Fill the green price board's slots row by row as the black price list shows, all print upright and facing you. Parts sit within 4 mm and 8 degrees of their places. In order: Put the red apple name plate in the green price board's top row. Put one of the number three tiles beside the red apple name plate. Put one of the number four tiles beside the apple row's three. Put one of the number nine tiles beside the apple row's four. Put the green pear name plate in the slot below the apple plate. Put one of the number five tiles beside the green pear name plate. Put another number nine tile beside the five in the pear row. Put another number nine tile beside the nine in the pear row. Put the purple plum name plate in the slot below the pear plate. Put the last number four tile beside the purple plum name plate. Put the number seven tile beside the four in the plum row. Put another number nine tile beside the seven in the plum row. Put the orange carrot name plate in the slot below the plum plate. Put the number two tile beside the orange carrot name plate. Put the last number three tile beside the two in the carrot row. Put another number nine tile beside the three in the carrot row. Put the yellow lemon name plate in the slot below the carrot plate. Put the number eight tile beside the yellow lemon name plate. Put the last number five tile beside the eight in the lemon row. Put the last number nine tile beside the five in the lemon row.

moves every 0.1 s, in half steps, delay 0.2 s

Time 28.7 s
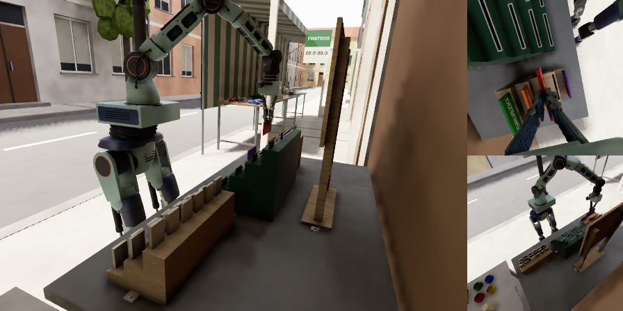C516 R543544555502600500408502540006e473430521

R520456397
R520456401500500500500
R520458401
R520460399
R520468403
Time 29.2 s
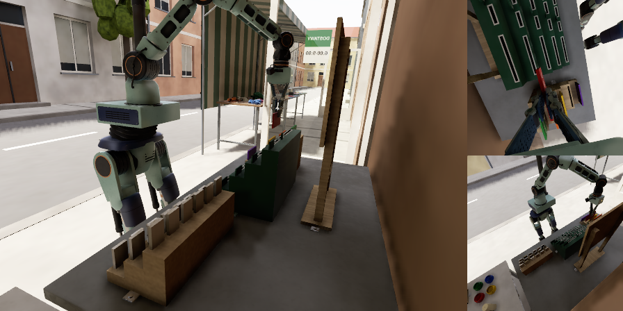C516 R549530525502600500408501540006e468427507

R520486413
R515504431
R508516454
R505520478
R502512494
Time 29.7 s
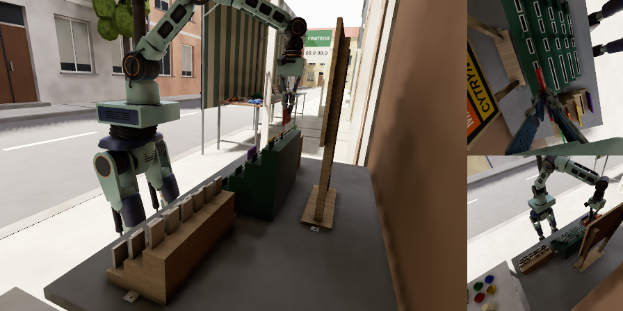C516 R554526502501600500408501540006e469430499

R500504500
hold
hold
hold
R500508500
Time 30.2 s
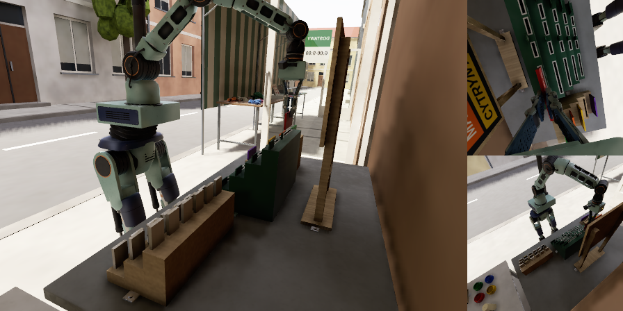C516 R554528500502600500408502540006e470431499

R500516500
R500522500
R500522500
R500520500
R500518500
R500514500
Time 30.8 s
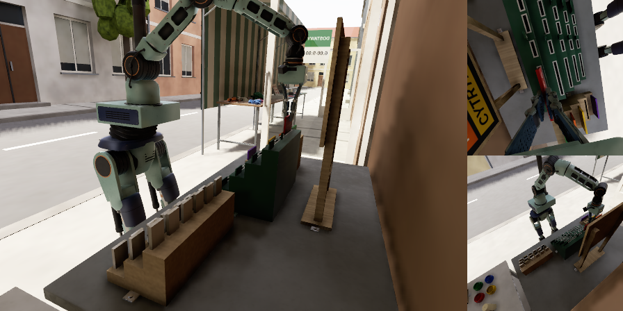C516 R554532500501600500408501540006e471432498

R500510500
R500506500
hold
hold
hold
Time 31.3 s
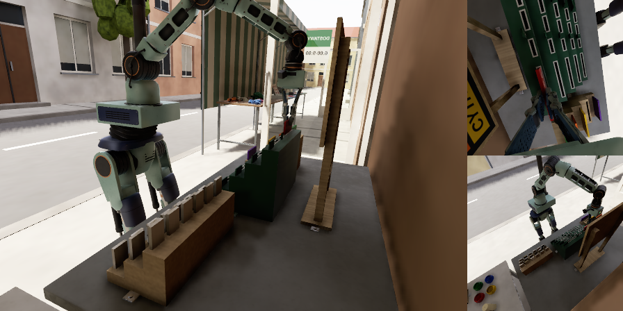C516 R555536500502600500408502540006e472433498

R500500500500500500518
hold
hold
hold
hold
hold
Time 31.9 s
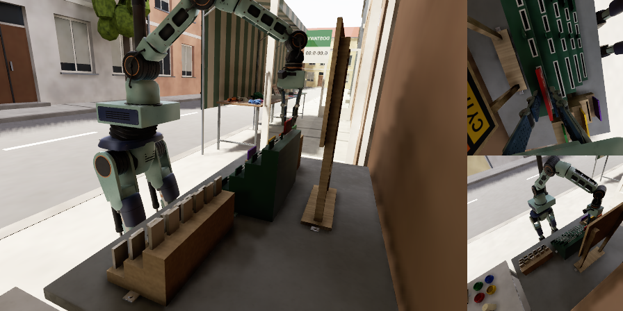C516 R555536500502600500408502540024e472433498

R498488500
R498468500
R491454488
R479450467
R462460442
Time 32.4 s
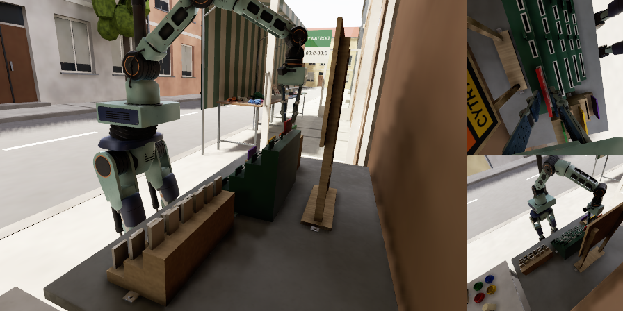C516 R554532500502600500408502540024e471432498

R447476422
R440494411
R438510407e456484460
R438520409
R438526407
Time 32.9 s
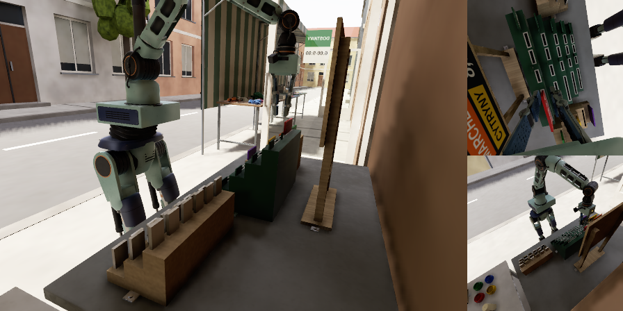C516 R540525479502600500408502540024e457424491

R440526409
R440526409
R438528407
R440528409
R438528409
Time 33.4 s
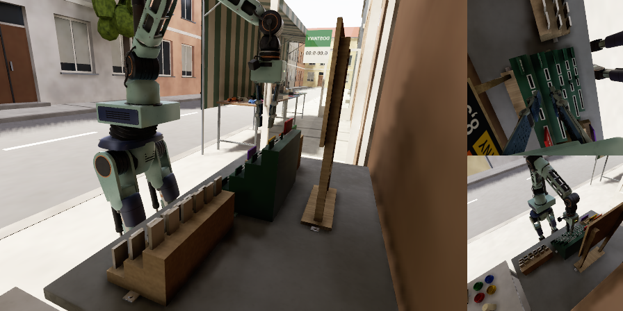C516 R525532456502600500408502540024e450423483

R440526409
R440526409
R438526409
R440526409
R440526409
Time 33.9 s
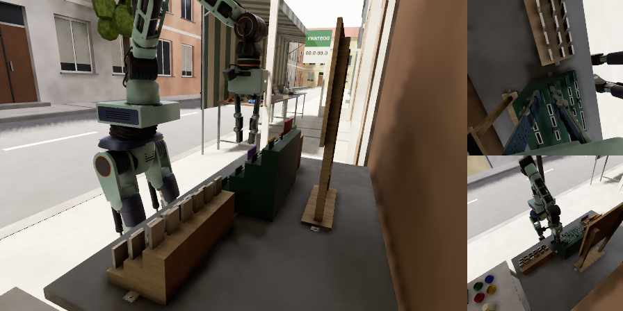C516 R507540429501600500408501540024e441427470

R440528409
R440528409
R440526409
R440526411498502498500
R442526414
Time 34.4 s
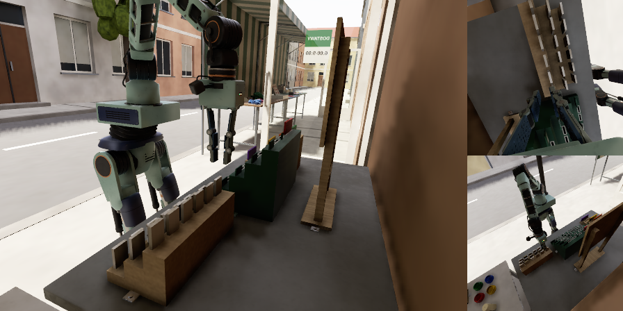C516 R490547404501600500408501540024e435435458

R449524424
R461522438
R470522457
R481522473
R491518486
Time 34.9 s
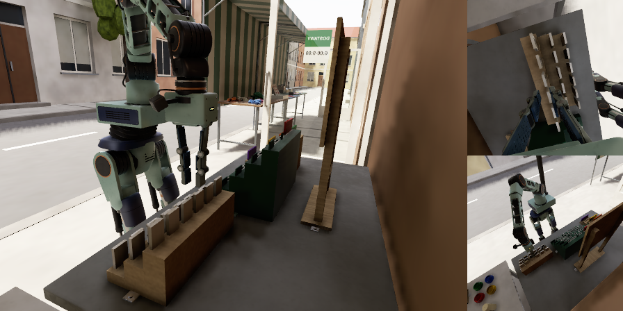C516 R478553386502600500409502540024e430443450

R496510494
hold
hold
hold
hold
hold
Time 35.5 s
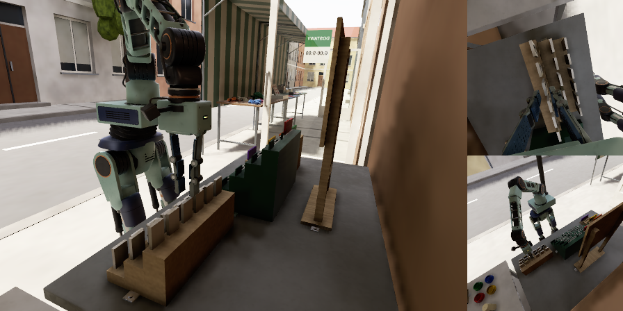C516 R476556383502600499409502540024e430447448

R500514496
R500528494500500502500
R500536496
R500534500
R500528500
R500520500
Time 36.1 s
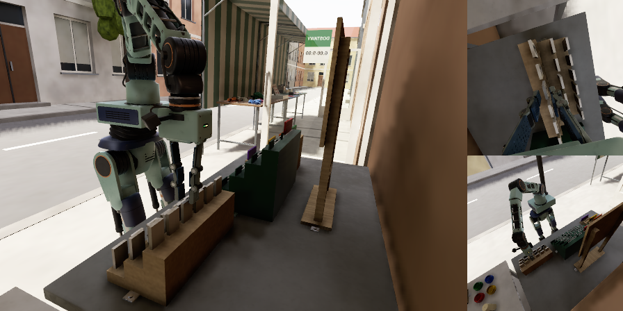C516 R476561382501600499409501540024e431450446

R502510500
hold
hold
R500500500500500500476
hold
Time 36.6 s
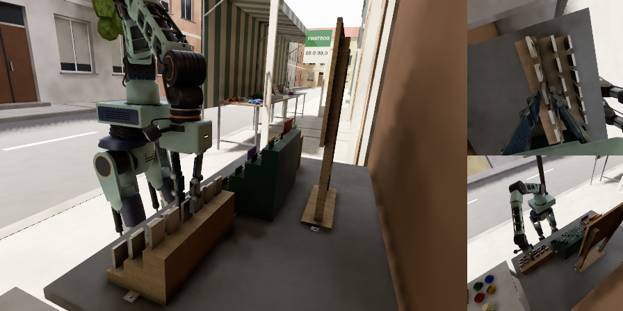C516 R476566382501600499409501540024e431452445

hold
hold
hold
hold
R500496500
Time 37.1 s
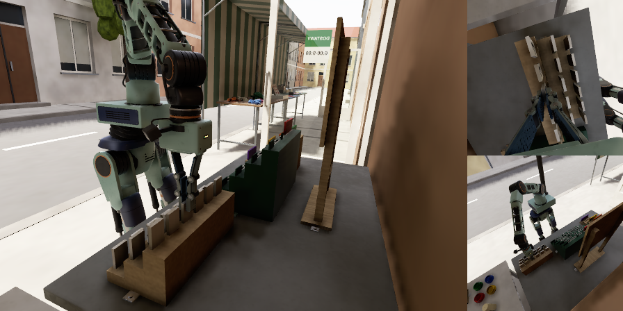C516 R476566382501600499409501540006e431452445

R500478500
R500456500
R500426500
R504410506
R517420525
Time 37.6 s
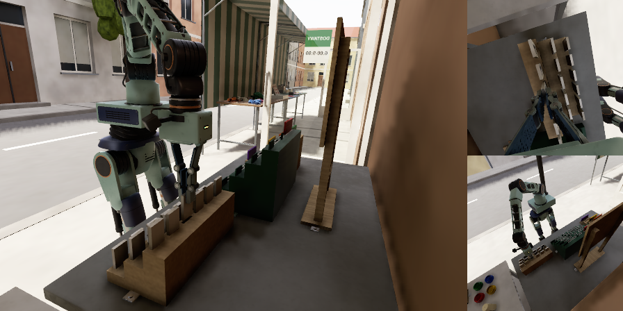C516 R476557382501600499409502540006e430447448

R532442545
R549460566
R561468583
R564472589
R564472589
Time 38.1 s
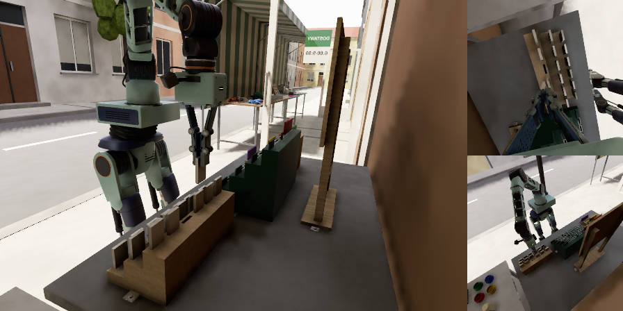C516 R485542394501600499409502541006e431437455

R564472589
R564474587
R566472587
R566472589
R564472589
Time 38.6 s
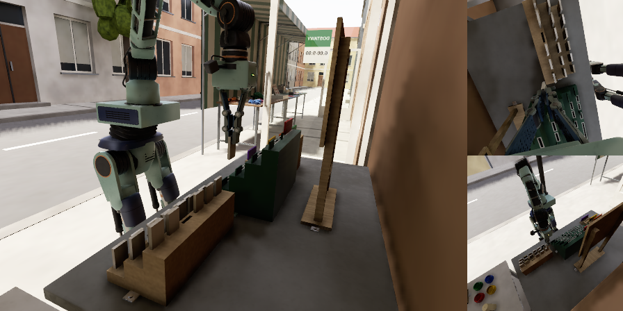C516 R502534418501600499409502541006e438428467

R562472587
R564474587e521492527
R564472587
R564472587
R566472589
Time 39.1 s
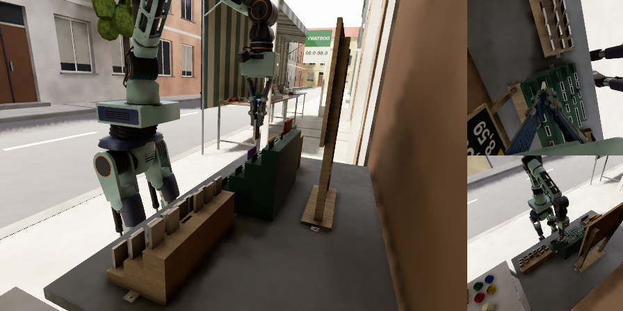C516 R522526445501600499409502541006e446423479

R564476587
R563482585
R557502574
R547520562
R532532543
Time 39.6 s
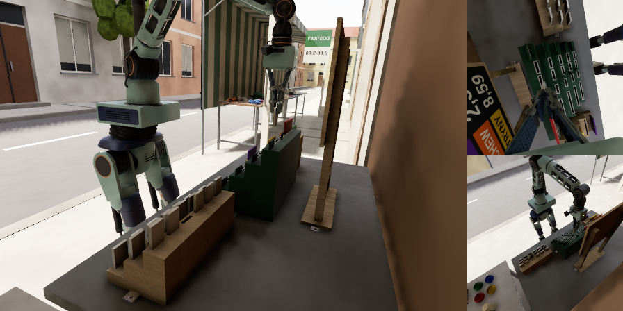C516 R537520466501600499409502541006e454423486

R519532525
R508524510
R502516504
hold
hold
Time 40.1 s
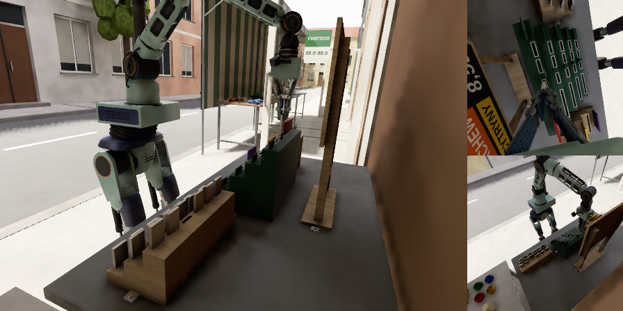C516 R544528475501600499409501541006e461427488

R500500500
hold
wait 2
R502508500
R502516500
R502522500
